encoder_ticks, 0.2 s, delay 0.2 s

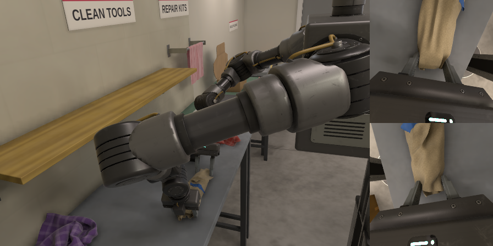R joints 70 32 -107 94 -45 -6 -127, 469 -140 15, -2 37 -93, 100 6 0, 48. L joints 76 28 -122 102 -30 -15 -105, 448 108 15, 7 -40 -91, -98 -18 0, 54. Torso joints 885. Base. Camera 128 759 637, 38 -84 -38, -92 -38 -8
2842,2408,834,3117,1534,1979,601,48,2909,2366,663,3213,1710,1876,848,54,885,0,0,2048

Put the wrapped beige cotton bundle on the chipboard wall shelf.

2841,2407,834,3115,1535,1980,599,40,2908,2366,663,3212,1711,1876,846,44,885,0,0,2048
